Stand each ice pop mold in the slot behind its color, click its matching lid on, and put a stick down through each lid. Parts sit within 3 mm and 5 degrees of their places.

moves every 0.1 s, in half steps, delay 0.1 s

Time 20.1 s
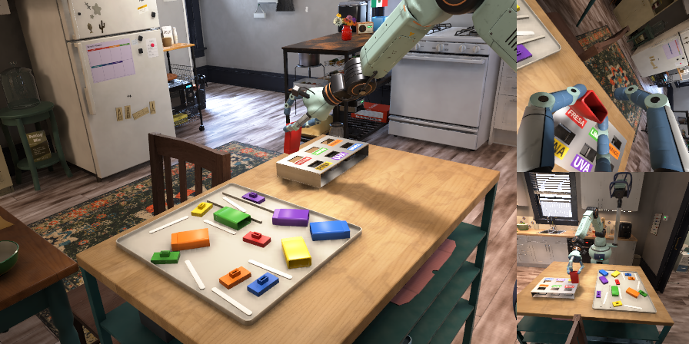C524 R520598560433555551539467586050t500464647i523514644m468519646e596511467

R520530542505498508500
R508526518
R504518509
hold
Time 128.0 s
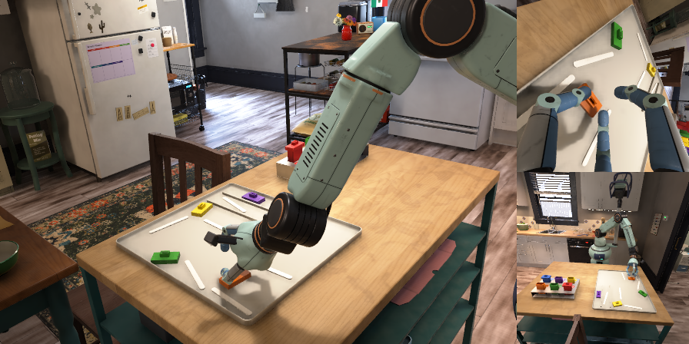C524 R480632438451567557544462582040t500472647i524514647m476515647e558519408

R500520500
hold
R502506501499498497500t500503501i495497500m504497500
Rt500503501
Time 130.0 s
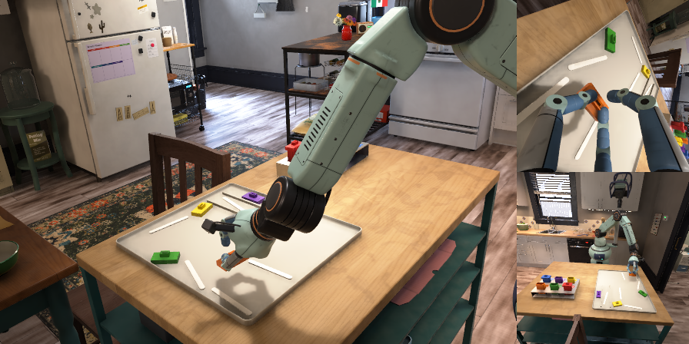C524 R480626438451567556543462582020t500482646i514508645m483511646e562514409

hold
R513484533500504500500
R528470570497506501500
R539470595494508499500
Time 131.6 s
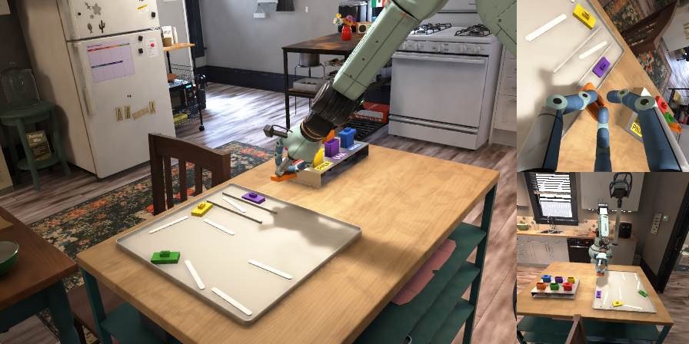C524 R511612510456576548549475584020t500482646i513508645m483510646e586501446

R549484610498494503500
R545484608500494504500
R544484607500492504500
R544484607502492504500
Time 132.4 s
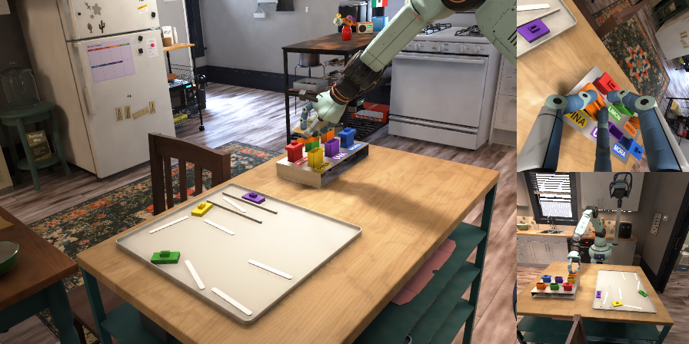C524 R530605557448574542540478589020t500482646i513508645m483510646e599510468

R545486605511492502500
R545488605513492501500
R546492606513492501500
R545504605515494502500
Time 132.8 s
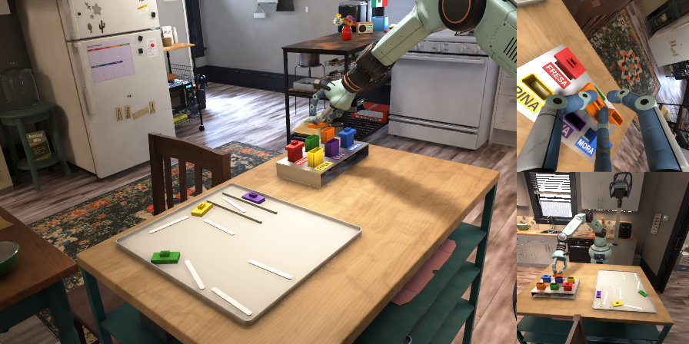C524 R540602580444570543534471590020t500482646i513508645m483510646e604521480

R543518597515496502500i499499499m504496498
R532534572511496502500t500503499i498499499
R519542543507498500500t500504499i497498499m505495498
R507532520m506495497
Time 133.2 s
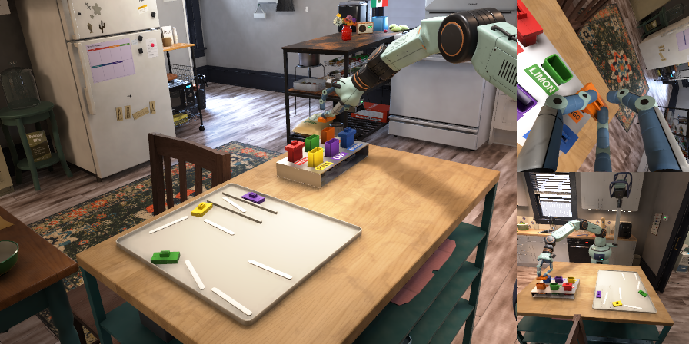C524 R549606600441566547530464588019t500482646i513507645m483510646e609539491

R503518511t500503499i501500500m503497499
Rt500502499i502501501m502497499
Rm501497499
hold
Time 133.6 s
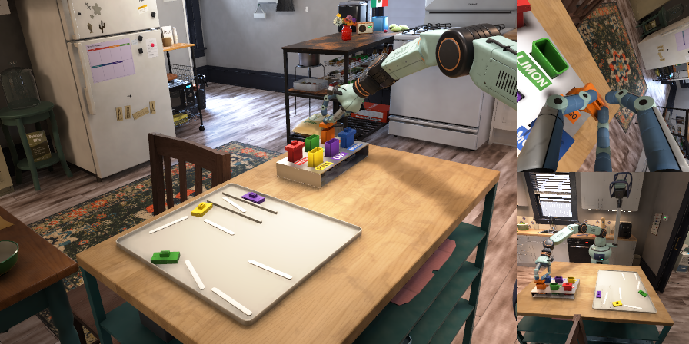C524 R550610603442565548530462588018t500482646i512507644m483510646e610545493

hold
hold
R499510502499500502500
R499520502501500503500
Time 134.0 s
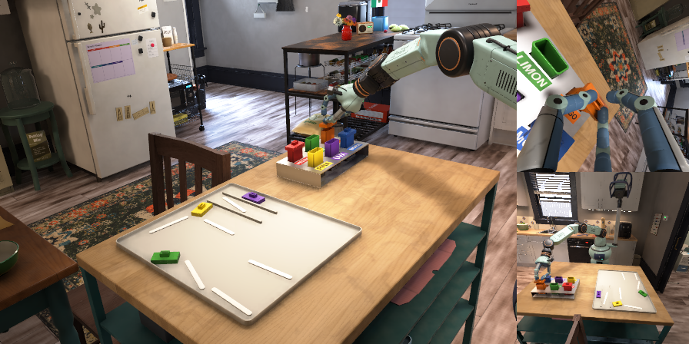C524 R550610603442565548530462588019t500482646i513507645m483510646e610545493

R499520502501500503500
R498512499
R499510497
R500512500
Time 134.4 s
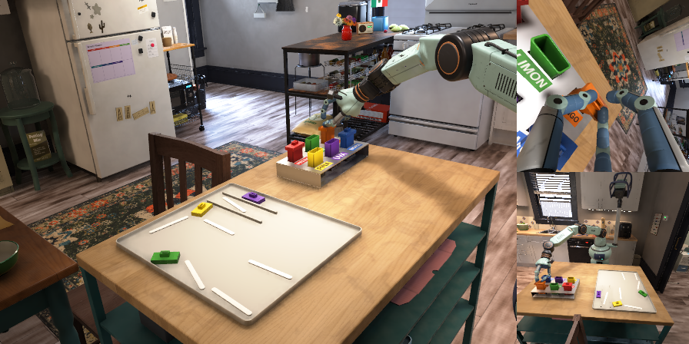C524 R550614603441564548530463588019t500482646i513507645m483510646e610548494

R500516500
R500518500
R500524500
R500530500i499500500m502494499
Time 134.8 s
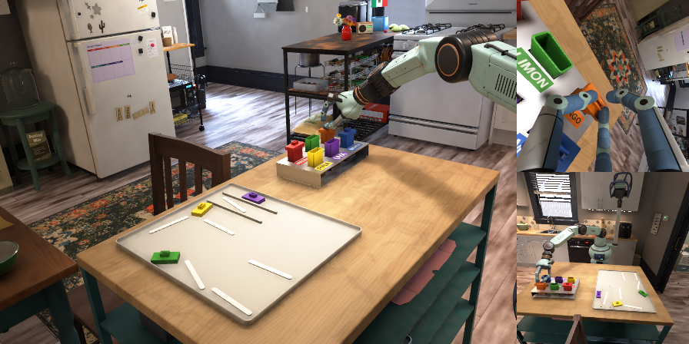C524 R550616603440564548531463587018t500483645i513507645m484512646e610549494

R500534500t500501500i499499499m502492499
R501536503i498499498m504493498
R501536503t500500501i497499499m504492498
Rt500500501i497499499m505491498
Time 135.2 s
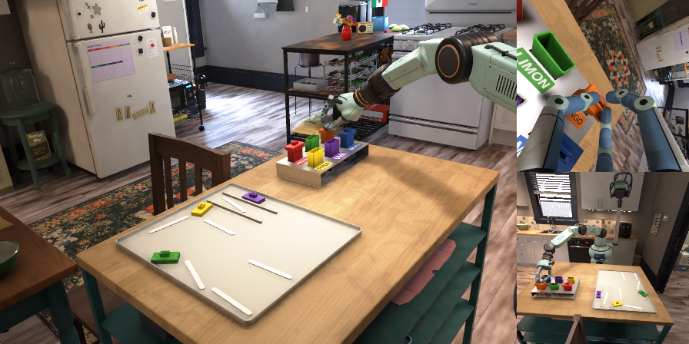C524 R549616603440563549531462587016t500487643i512507644m485515645e610549494

R501522505m504490497
R501510505t500499501i499499499m504494498
R501500505i501500500m501497499
R501492505t500499500i502501501m499501500
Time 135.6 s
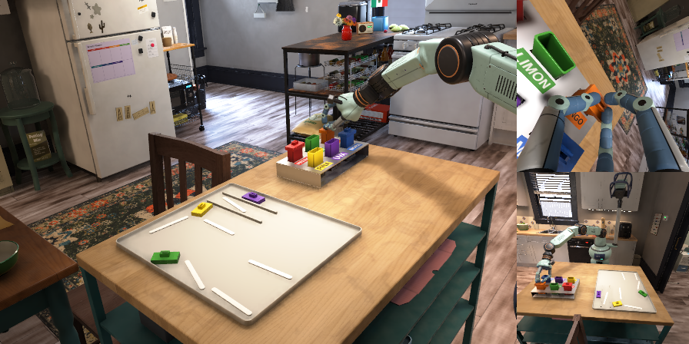C524 R550616603440564548531463588014t500487643i509506643m486516645e610549494

R501490503t500498499i504503501m498503500
R499490502t500496499i506503501m496503500
R500490500t500489501i511506501m491502500
R500492500t500489503i511506502m493498501
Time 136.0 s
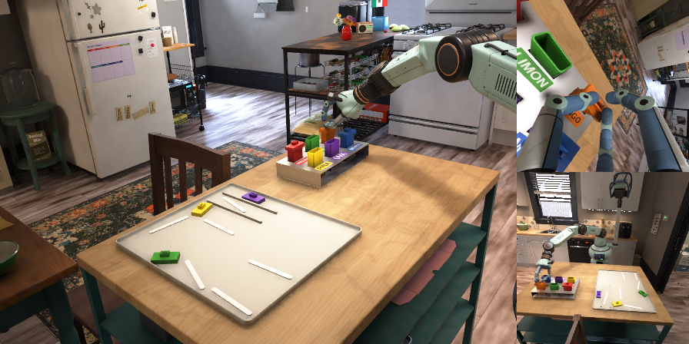C524 R550615603440564548531463588020t500484643i512507644m484518646e610548494

R500490500t500491503m495497501
R500492500i505503502m498497501
R500492500t500498501
R500494500i502501501m499499500
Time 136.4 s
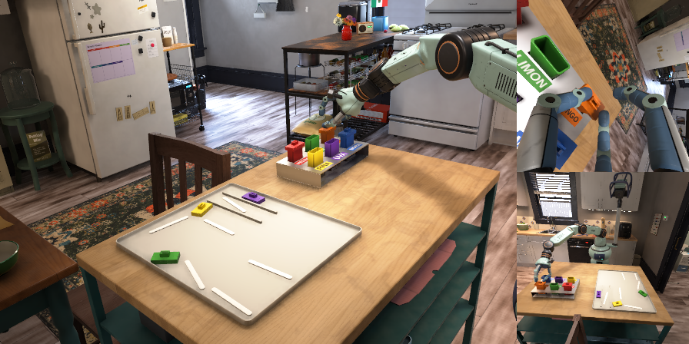C524 R550613603440564548531463588038t500473646i523513646m476515647e610547494

R500494500t500499500
R500496500
R500496500
hold
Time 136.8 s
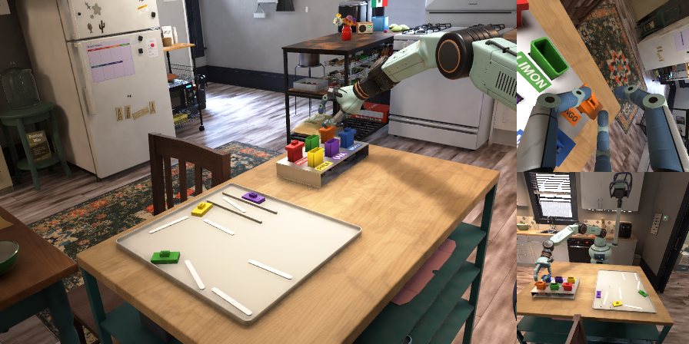C524 R550611603440564548531463588040t500472646i524514647m475514647e610546493

hold
hold
R480476479
R458456457498498499500
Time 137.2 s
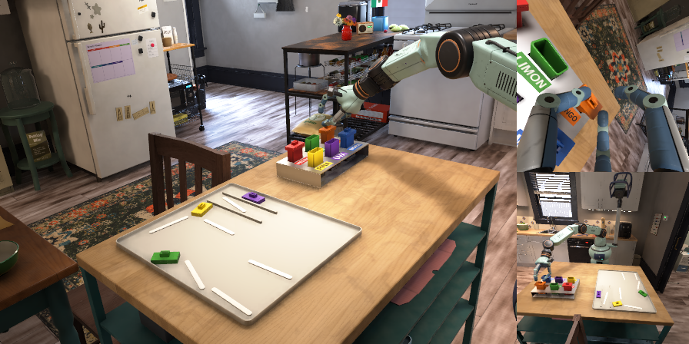C524 R549611603441564548531463588041t500472646i524514647m475515647e610546493

R435460434499496497500
R417484421498496496500
R408502416498494496500
R408510416498492496500
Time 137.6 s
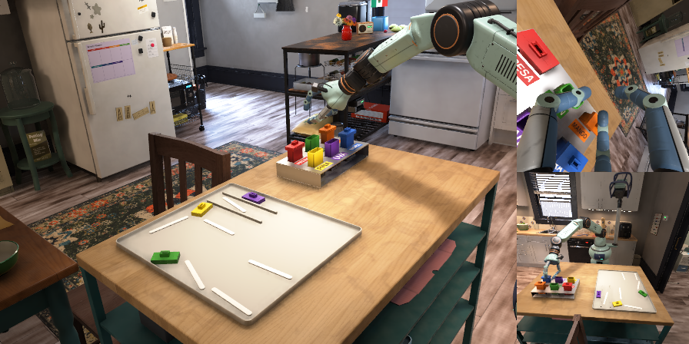C524 R534604588440566546528463589041t500472646i524514647m475514647e603533486

R412512418496492495500
R408512416496492495500
R408514416497492494500
R408514416499492495500
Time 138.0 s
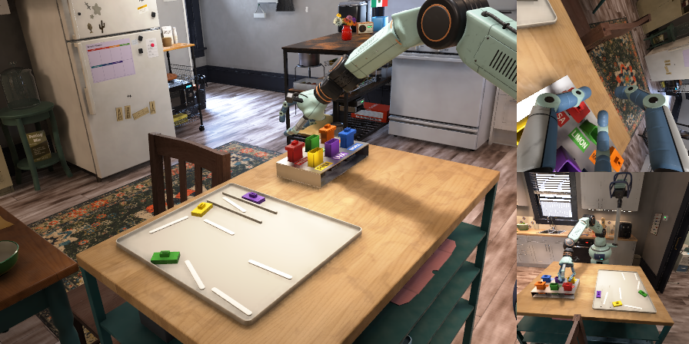C524 R515607570440569541521464591041t500472646i524514647m475514647e594527478

R408516416498492496500
R411514419496490495500
R409514418497490494500
R409514418497492494500
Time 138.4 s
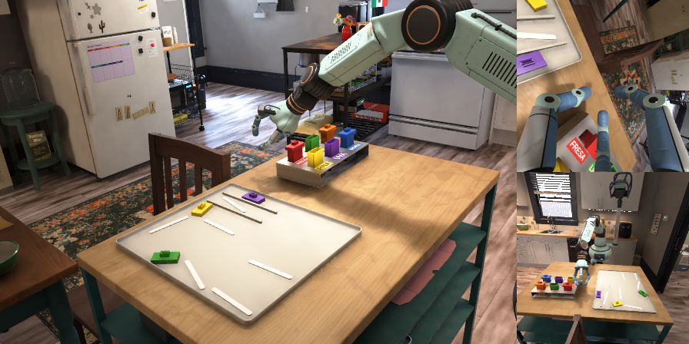C524 R495610552440572536514465593041t500472646i524514647m475514647e584527471

R408514416498492496500
R408514416498492496500
R410516417498492496500
R410520417498492496500
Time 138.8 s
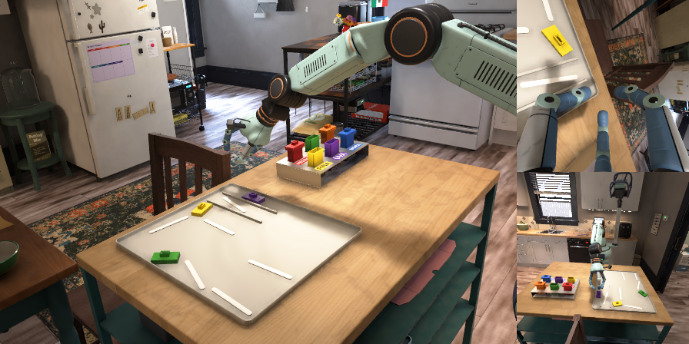C524 R475613533441575531507466594041t500472646i524514647m475514647e573531463

R412534420498494496500
R420544427497496498500
R441554447498496499500
R467552469
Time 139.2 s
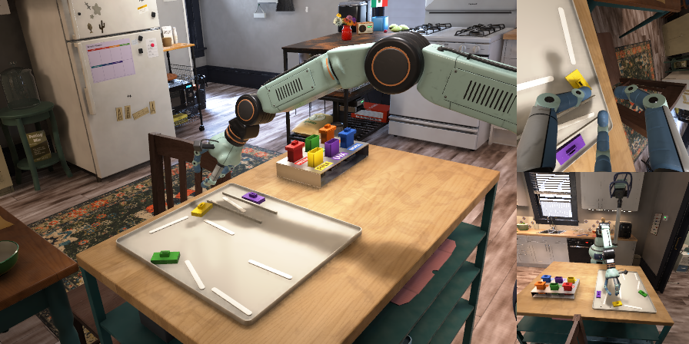C524 R457621517442577527502468595041t500472646i524514647m475514647e563542456

R483538485
R491522492
hold
hold
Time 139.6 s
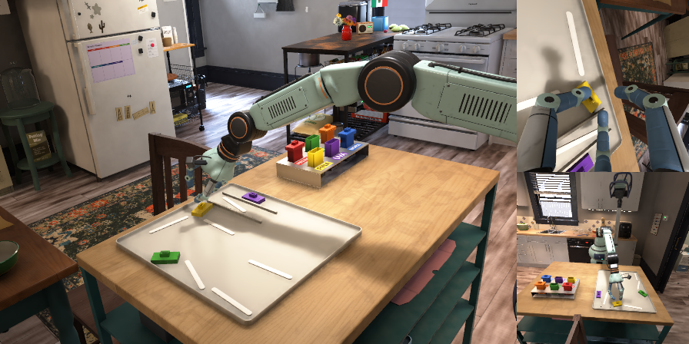C524 R453629513442577527501468595041t500472646i524514647m475514647e559550455

hold
R500500500
R500504500
R496518502
R494532506
